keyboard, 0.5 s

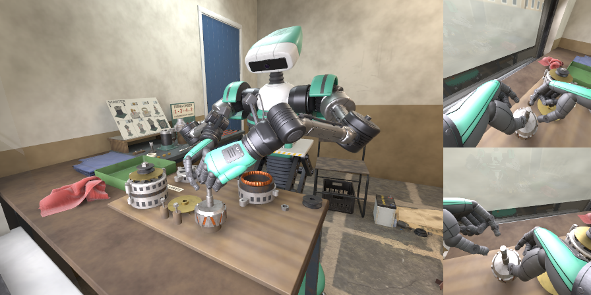R -58 241 535, 26 81 -53, -90 0 -43, 19, tips 15 23 125, 15 71 125, 6 43 74, -10 40 66, -21 39 60. L -32 203 480, -27 77 58, 90 0 43, 19, tips 15 -23 124, 15 -71 125, 7 -43 74, -10 -41 66, -22 -39 60. Base. Camera 371, -1 25 97, 100 5 0

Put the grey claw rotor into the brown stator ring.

R> d2 f6 s4 L> a2 f6 w4 x1
